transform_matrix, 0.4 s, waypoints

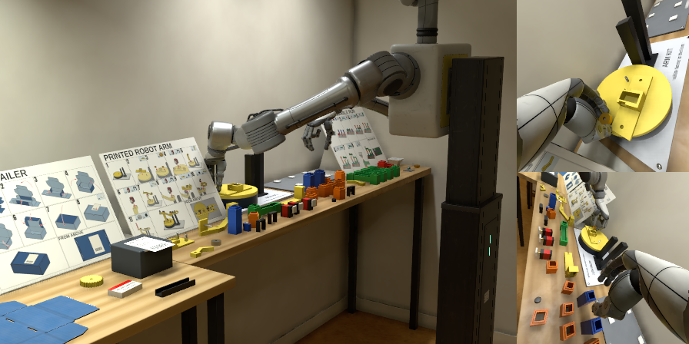R 528 -156 191, 0 0 -100, 67 75 0, 43, tips 14 21 134, 26 80 135, 7 80 135, -11 43 71. L 702 243 87, 0 1 -100, -79 61 0, 21, tips 16 -32 134, 26 -70 135, 7 -70 135, -11 -44 66. Base. Camera -759 2057 604, 57 -80 -20, -82 -58 0
right matrix: -0.745 0.667 -0.004 0.528 0.667 0.745 -0.001 -0.156 0.002 -0.003 -1.000 0.191; gripper: 0.043; thumb: 0.014 0.021 0.134; index: 0.026 0.080 0.135; middle: 0.007 0.080 0.135; ring: -0.011 0.043 0.071
left matrix: -0.608 -0.794 0.002 0.702 -0.794 0.608 0.006 0.243 -0.006 0.002 -1.000 0.087; gripper: 0.021; thumb: 0.016 -0.032 0.134; index: 0.026 -0.070 0.135; middle: 0.007 -0.070 0.135; ring: -0.011 -0.044 0.066
base: 0.000 0.000 0.000

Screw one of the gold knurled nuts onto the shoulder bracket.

right matrix: -0.745 0.667 -0.003 0.527 0.667 0.745 -0.001 -0.156 0.001 -0.003 -1.000 0.192; middle: 0.007 0.081 0.135
left matrix: -0.026 -1.000 -0.001 0.702 -1.000 0.026 0.003 0.243 -0.003 0.001 -1.000 0.086; gripper: 0.024; index: 0.025 -0.070 0.135; middle: 0.007 -0.071 0.136
